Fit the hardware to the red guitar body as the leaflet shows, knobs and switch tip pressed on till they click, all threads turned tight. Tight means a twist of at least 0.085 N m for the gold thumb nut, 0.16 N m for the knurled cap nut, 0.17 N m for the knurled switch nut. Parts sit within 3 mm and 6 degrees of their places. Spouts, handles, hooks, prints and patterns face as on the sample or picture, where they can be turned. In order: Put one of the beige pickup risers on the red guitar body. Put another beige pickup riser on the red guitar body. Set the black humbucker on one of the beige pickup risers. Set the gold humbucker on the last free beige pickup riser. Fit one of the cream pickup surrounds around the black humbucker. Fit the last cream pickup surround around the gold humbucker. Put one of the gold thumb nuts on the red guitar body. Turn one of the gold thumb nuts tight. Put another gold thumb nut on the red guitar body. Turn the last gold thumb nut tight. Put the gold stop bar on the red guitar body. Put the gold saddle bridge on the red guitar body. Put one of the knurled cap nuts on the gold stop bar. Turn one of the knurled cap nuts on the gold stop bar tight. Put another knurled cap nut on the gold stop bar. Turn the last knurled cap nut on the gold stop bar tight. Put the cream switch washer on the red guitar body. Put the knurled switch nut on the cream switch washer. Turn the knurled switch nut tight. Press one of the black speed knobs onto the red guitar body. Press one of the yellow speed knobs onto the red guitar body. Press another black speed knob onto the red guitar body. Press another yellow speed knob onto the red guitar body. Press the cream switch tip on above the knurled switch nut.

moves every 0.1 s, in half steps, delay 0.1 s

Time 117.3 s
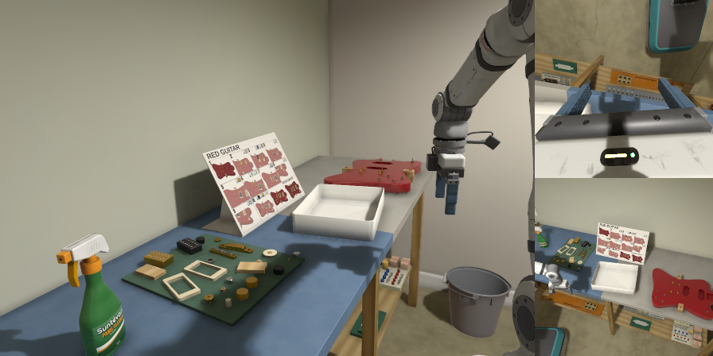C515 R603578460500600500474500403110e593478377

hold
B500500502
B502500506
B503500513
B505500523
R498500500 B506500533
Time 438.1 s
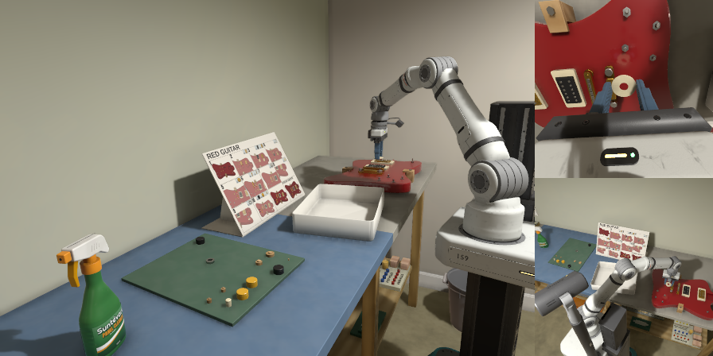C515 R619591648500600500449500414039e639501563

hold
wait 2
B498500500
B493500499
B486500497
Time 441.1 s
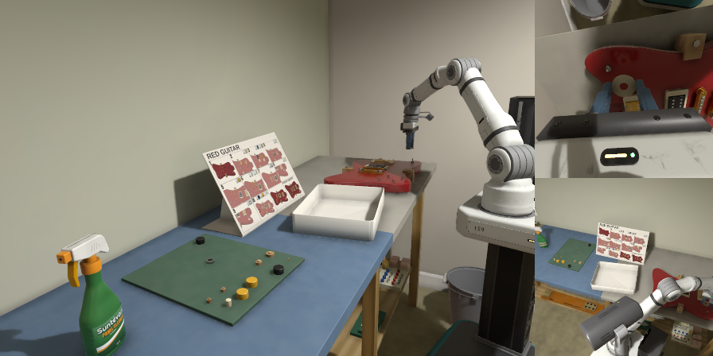C515 R672591695500600500442500418039e683502608

R526522526
R517522517
R509514507
R504506502
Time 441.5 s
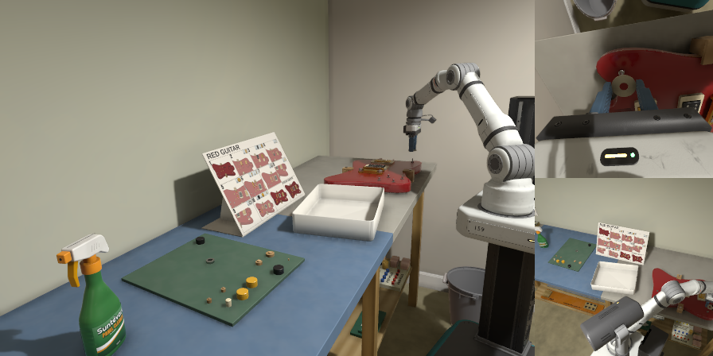C515 R677596700500600500443500418039e685506613

hold
hold
hold
R500512500
R500524500
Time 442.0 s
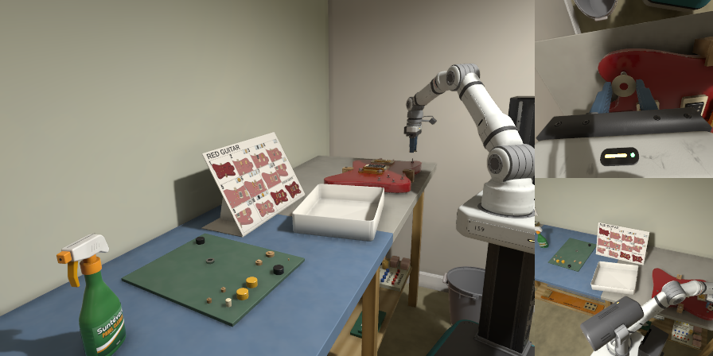C515 R678597701500600500443500418039e686507613

R500536502
R498540502
R500544500
R500542500
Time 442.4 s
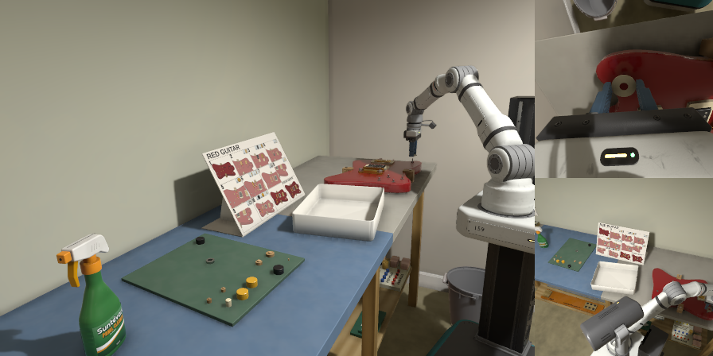C515 R678603701500600500443500418039e685509615

R500534500
R500526500
R498514498
hold
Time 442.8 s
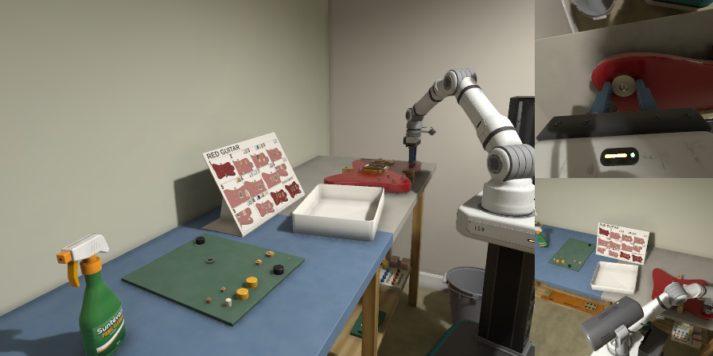C515 R678610701500600500443500418039e685512617

R500500500
R500500500
R500500500500500500506
hold
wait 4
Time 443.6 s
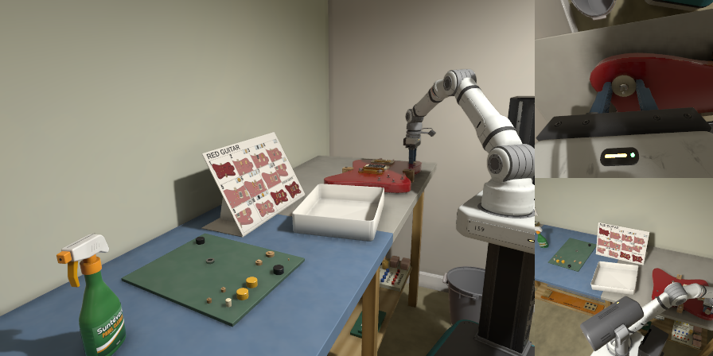C515 R678611701500600500443500418039e685512617

hold
hold
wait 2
R500480500
R496460498
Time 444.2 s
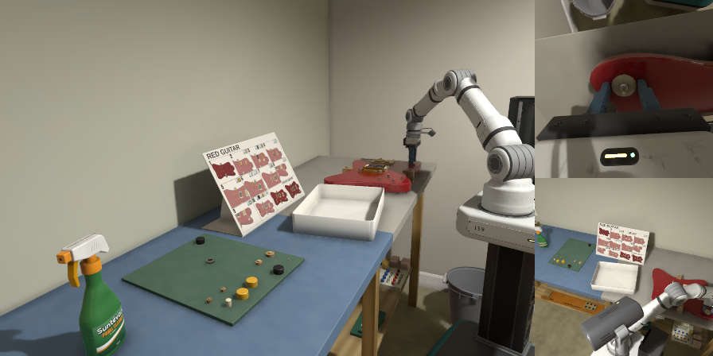C515 R678611701500600500443500418045e685512617

R479440485
R456438467
R426440447
R407450434498502500500
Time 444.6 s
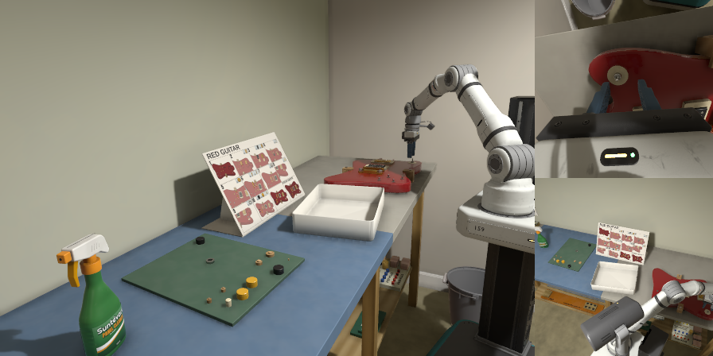C515 R673601698500600500443500418045e683506612

R395460427
R392468426500502500486
R392472424
R392474424
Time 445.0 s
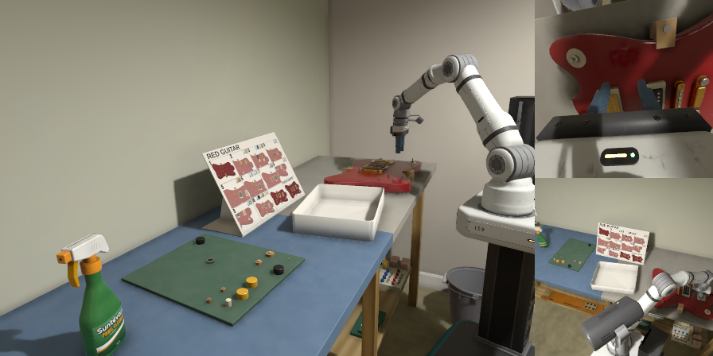C515 R653592684500600500442500419045e675497601

R392478426498502500500
R392480426
R392482424
R392482424
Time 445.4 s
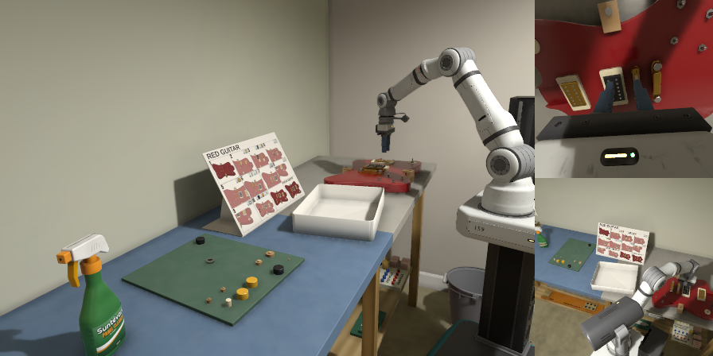C515 R631588669501600500441500419031e667492591

R390486424500502502500
R390490426
R390494424
R390496424498502500500
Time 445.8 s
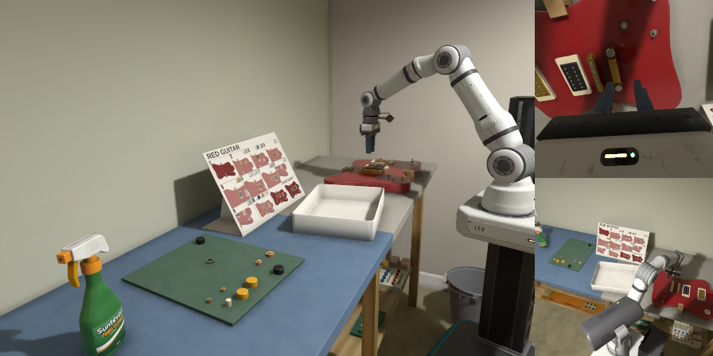C515 R609585654500600501440501420031e659491584

R390500424
R390504424
R392508424
R390510424500502502500
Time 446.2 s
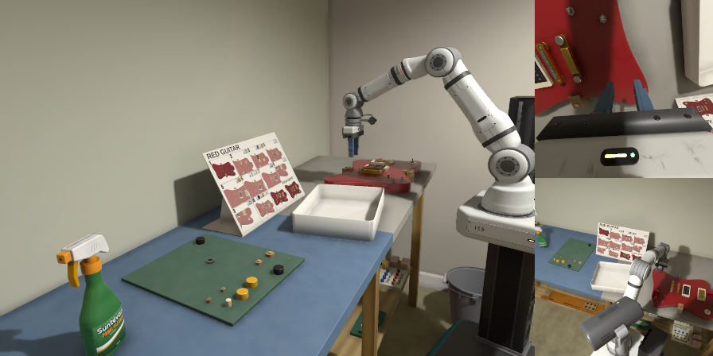C515 R586585638501600500439500420031e649493579

R390514424
R390514424
R392514424500502500500
R392514426
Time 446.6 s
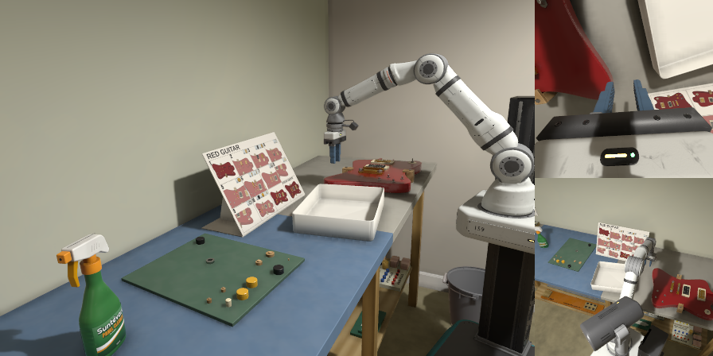C515 R564587623500600500439500421031e637498574

R392514426
R392516426
R397514429498502502500
R407514434
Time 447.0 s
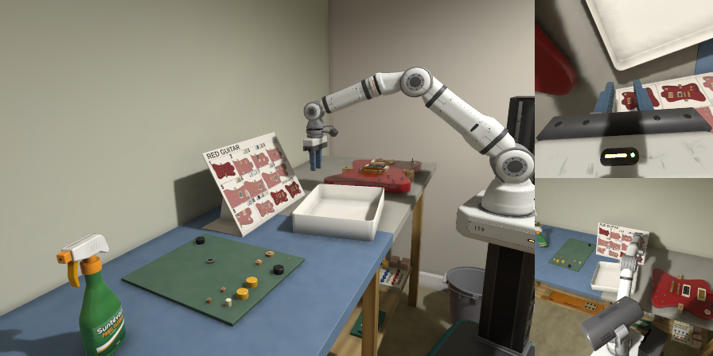C515 R541590608501600500438501422031e623509570

R426510447
R445508460
R470504480
R490502495
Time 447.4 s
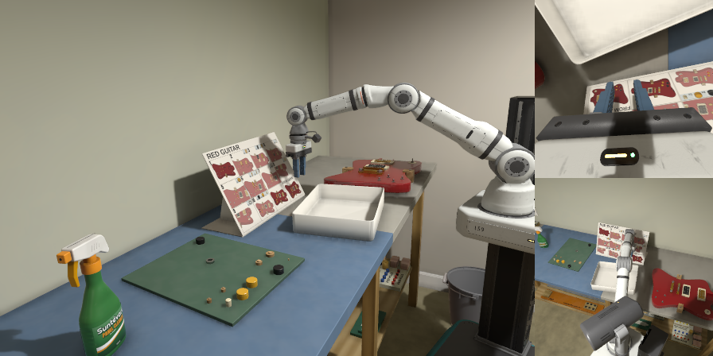C515 R525592596500600500437500422031e612521566

hold
hold
R500500498
B503500500
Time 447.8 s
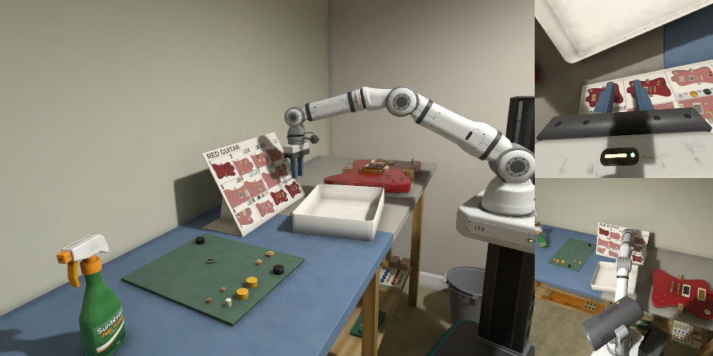C515 R524593596500600500437500422031e611522566

B509500501
B516500503
B523500506
B529500509
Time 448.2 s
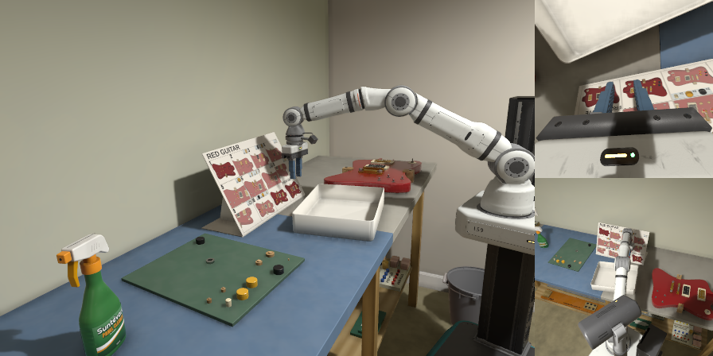C515 R522593593500600500437500422031e609522563

B535501513
B540501516
B545501517
B549501517
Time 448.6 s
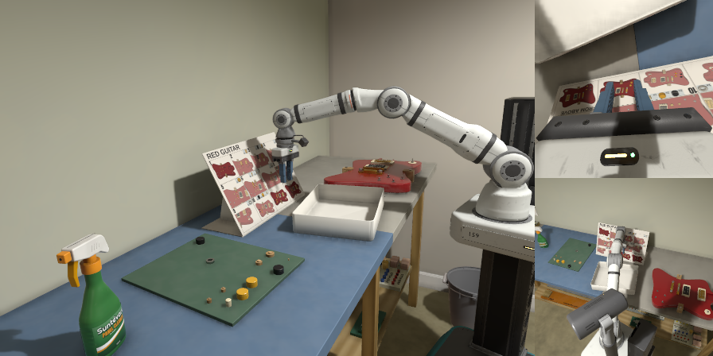C515 R511593580500600500439500421031e599522552

B552501517
B554502517
B556502517
B556502516
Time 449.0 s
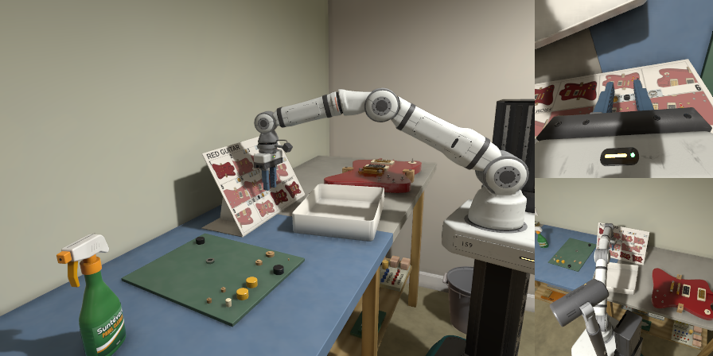C515 R495593559500600500442500419031e584522534

B556502514
B554503513
B551503512
B547503509
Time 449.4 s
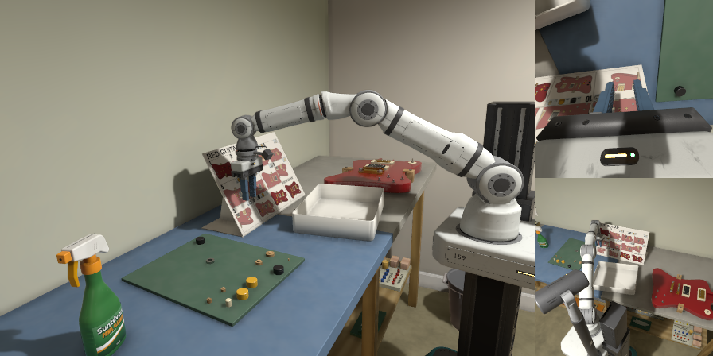C515 R478593534500600500445500416031e568522513

B544503505
B540503502
B535503500
B528503498
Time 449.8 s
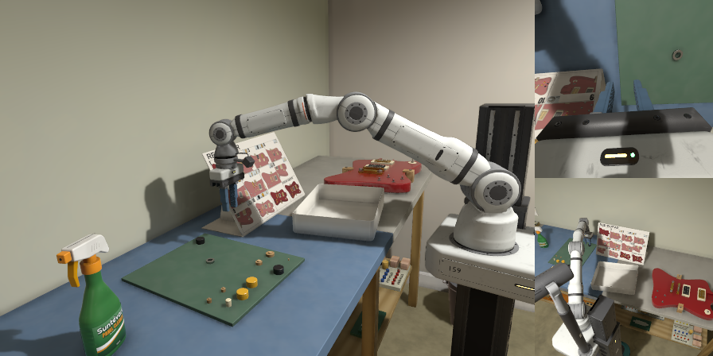C515 R465593513500600500449500414031e555522495

B522504497
B515504496
B508504496
hold
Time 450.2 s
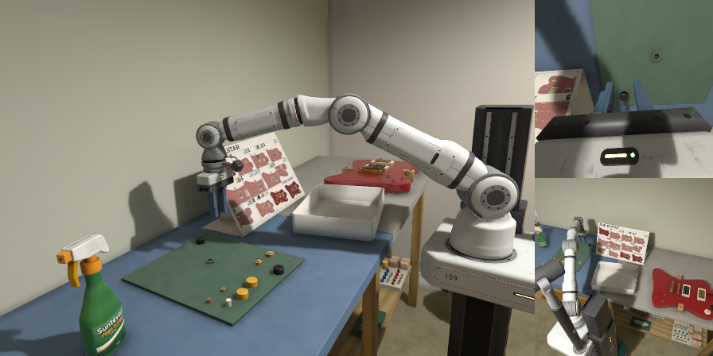C515 R458593503500600500450500414031e549522487

hold
hold
R500502498 B500500500
R497510486
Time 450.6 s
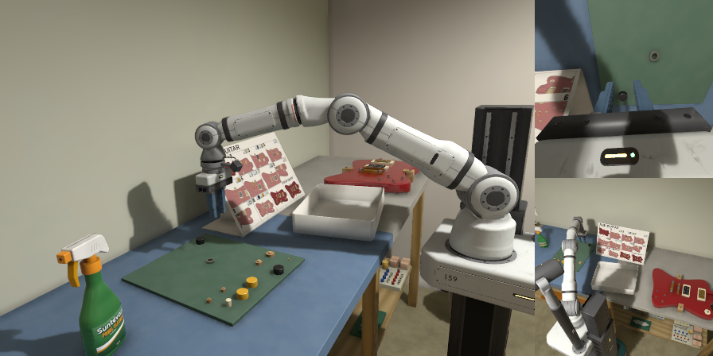C515 R458593503500600500449500414031e549522486

R492522471
R486536451
R482548439
R481556433500502500500
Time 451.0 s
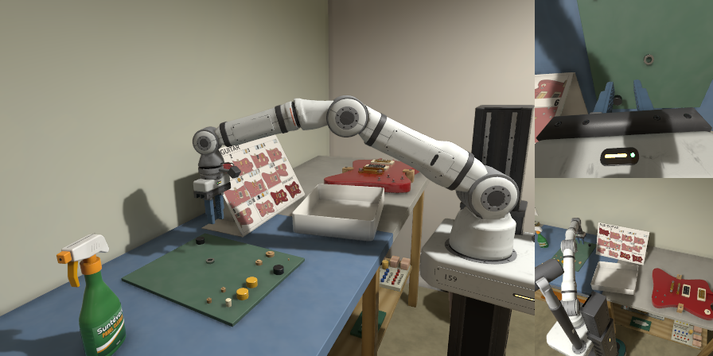C515 R456597498500600500449500414031e547524484

R481560435
R487552453
R494542472
R499524490
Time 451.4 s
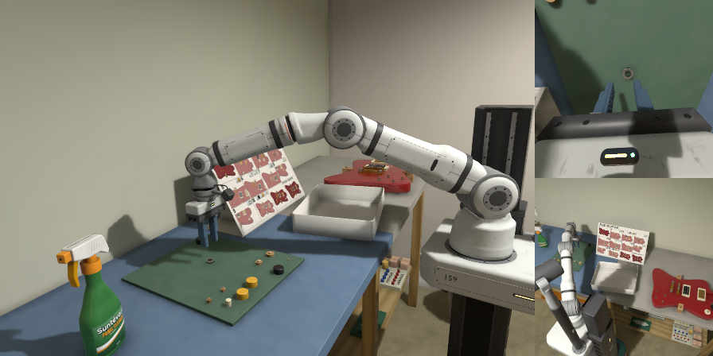C515 R453608485500600500449500414031e544530478

hold
hold
hold
R498518500
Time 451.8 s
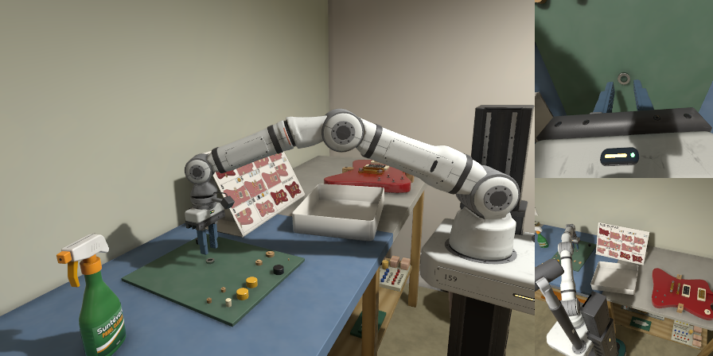C515 R453611484500600500449500414031e543531477

R498536500
R498546500
R500538500
R502522500
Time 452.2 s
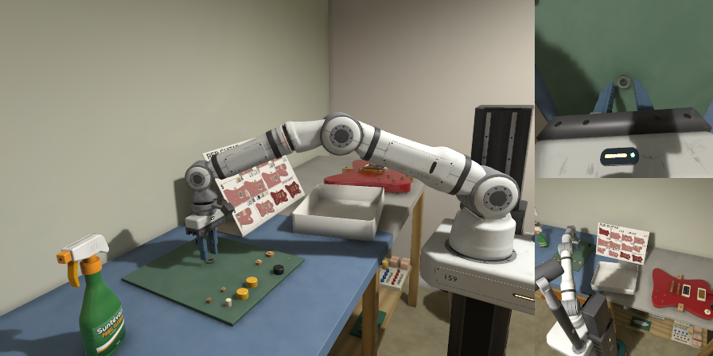C515 R452617484500600500449500414031e542533477

R502508500
R500500500
hold
R500500500500500500486
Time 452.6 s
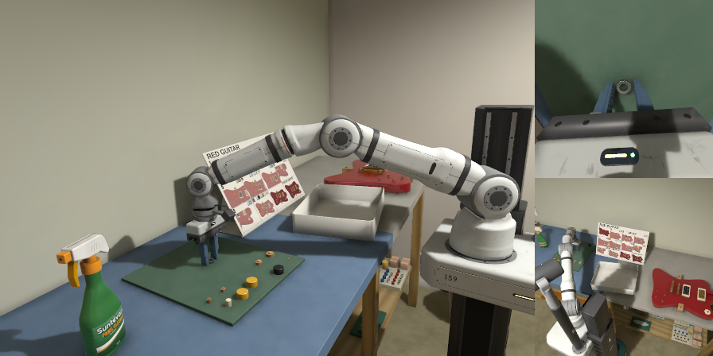C515 R453620484500600500449500414031e541534478

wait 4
R500498500500500500494
hold
hold
hold
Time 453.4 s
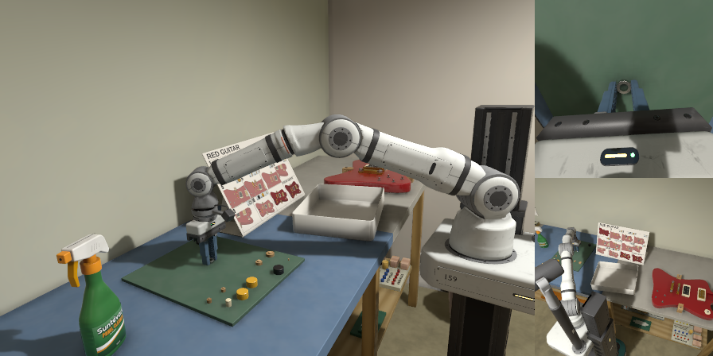C515 R453620484500600500449500414022e541534477

R500482500
R502460504500498500500
R517440519500490500500
R537434537500478500500
R558436560500468500500
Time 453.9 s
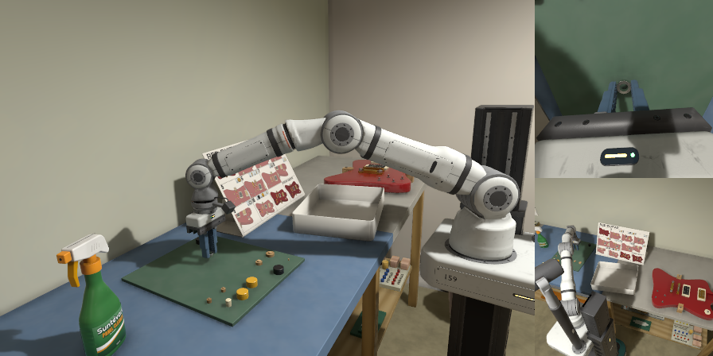C515 R454614485500600500451500413022e543530478

R574442577500462500500
R585452588500460500500
R589458592502460498500
R589462592502460498500
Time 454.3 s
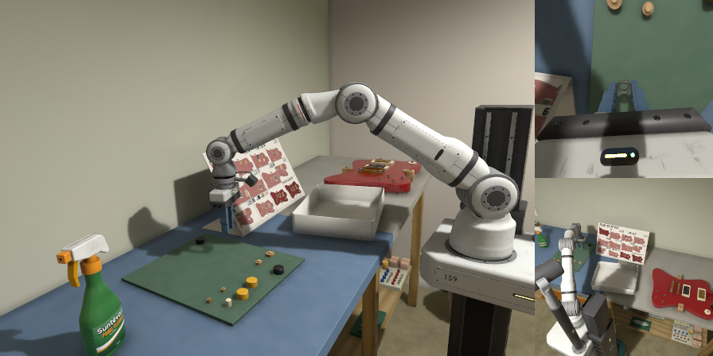C515 R467602499499600499474499403022e555513485

R589466592500460498500
R589468592500460500500
R589470594500460500500
R589472592502460500500
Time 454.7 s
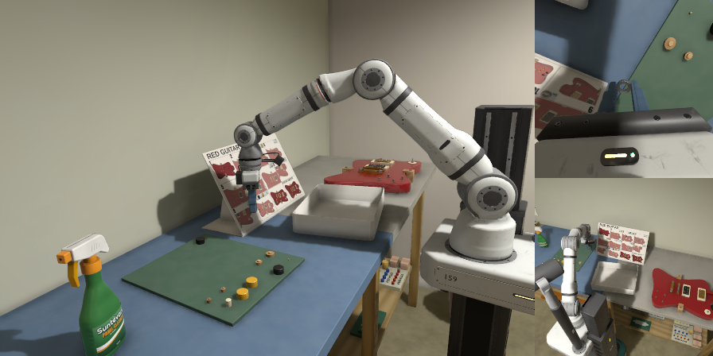C515 R486595518500600499502499400022e568500492

R589476594502460498500
R591478594502460498500
R591480594500460498500
R591484594500460500500
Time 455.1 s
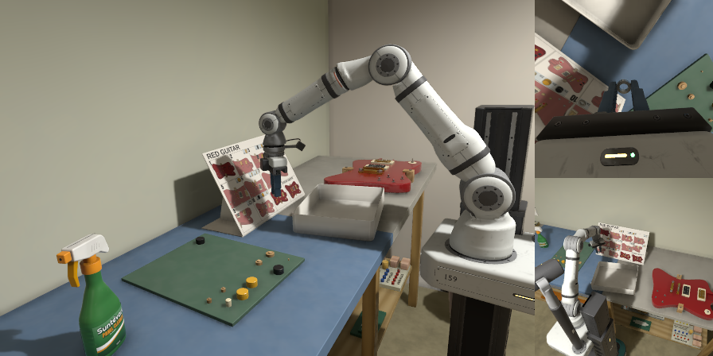C515 R504589537500600500530500405022e580493498

R591488594500460500500
R591494594502460500500
R591498596502460498500
R591502596502460498500
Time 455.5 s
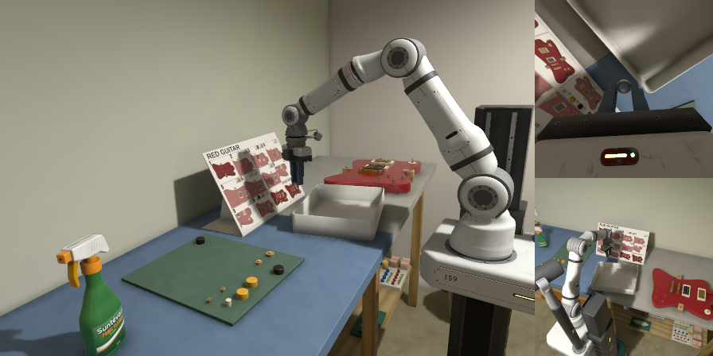C515 R523587556499600499556500417022e591489504

R591506596500460500500
R591510594500460500500
R591512594500460500500
R589512594502460498500
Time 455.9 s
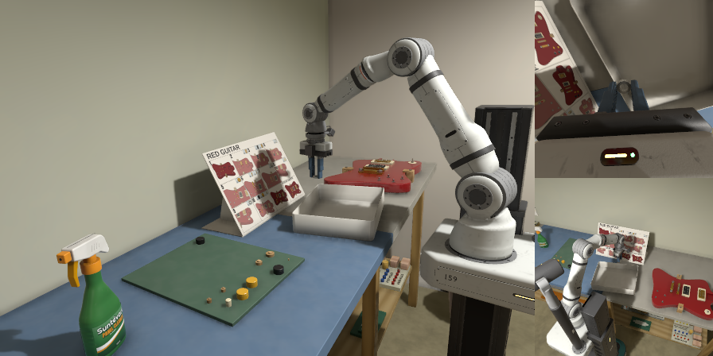C515 R542588575499600499577500436022e598489512

R591512594502460498500
R591514594502460500500
R591514594500460500500
R589514594500460500500
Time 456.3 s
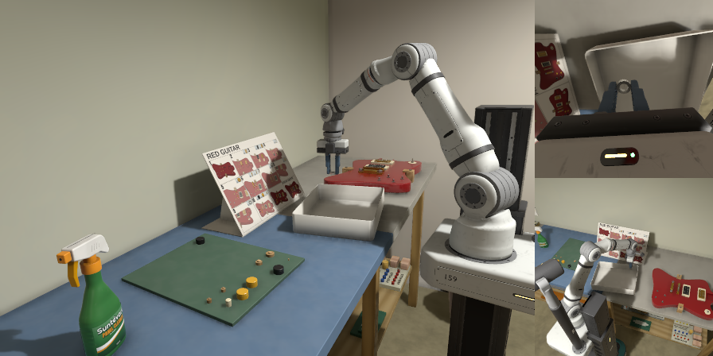C515 R561591594500600500591500460022e604492522

R589514594502460500500
R585514588502462500500
R578514581502464500500
R561512564500472498500
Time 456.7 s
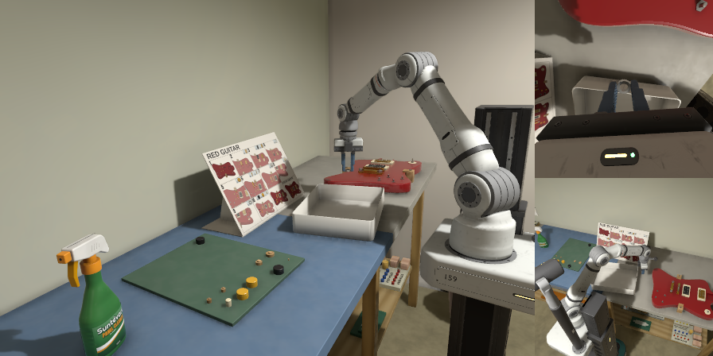C515 R579594613500600500599500486022e610498533

R545508547500480498500
R524502524502488500500
R509500509
hold
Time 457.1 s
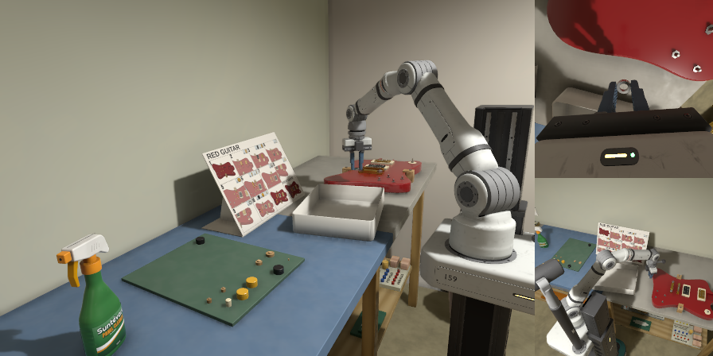C515 R589596623500600499600500502022e613503540

hold
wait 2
R498498498
hold
hold
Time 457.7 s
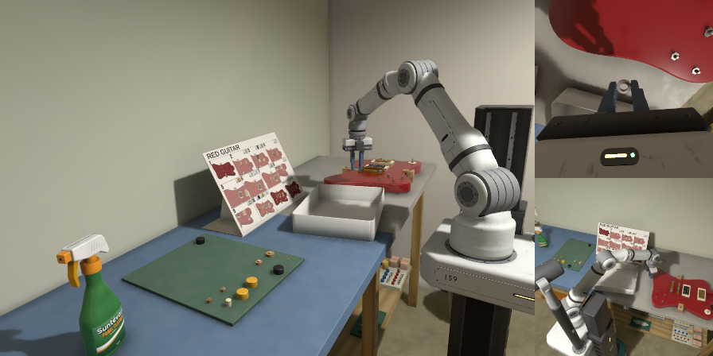C515 R589595624500600500600500502022e613503540

hold
B504500498
B515500492
B529500483
B537499474
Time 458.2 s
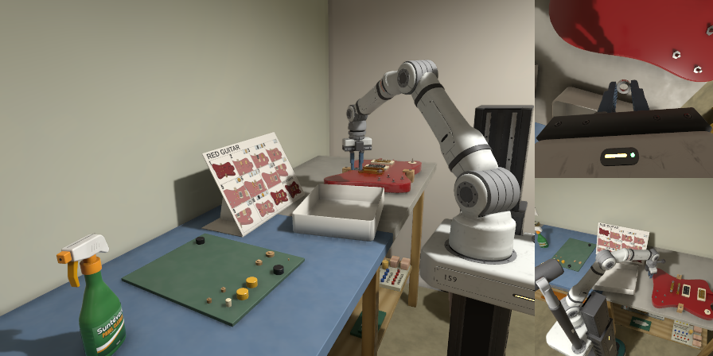C515 R588596622500600500600500502022e612503538

B535499471
B524500475
B509500482
B498500488
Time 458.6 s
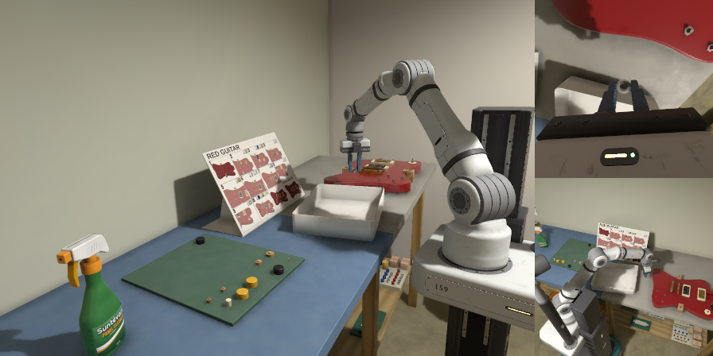C515 R585595613500600501600500498022e606503529

B491500492
B486500494
B481500495
B476500495
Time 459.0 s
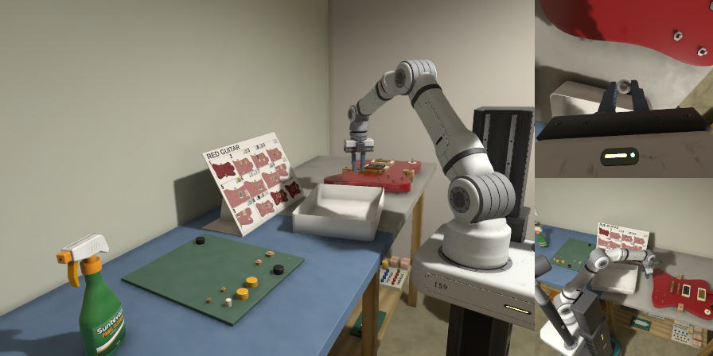C515 R589595617500600500600500497022e609503532

B472501495
B467501496
B463501497
B459501498
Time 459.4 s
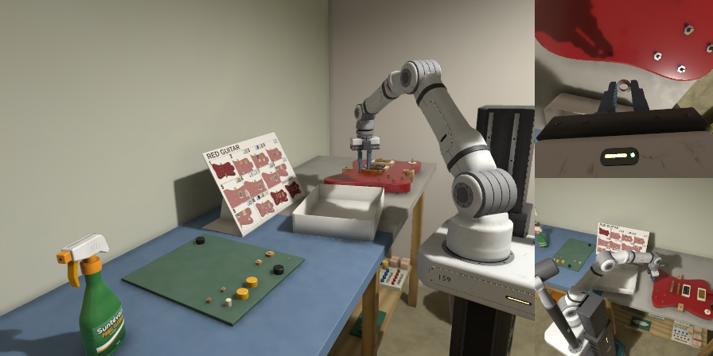C515 R599595626500600500600500495022e617503541

B456501498
B454502498
B452502499
B450502500
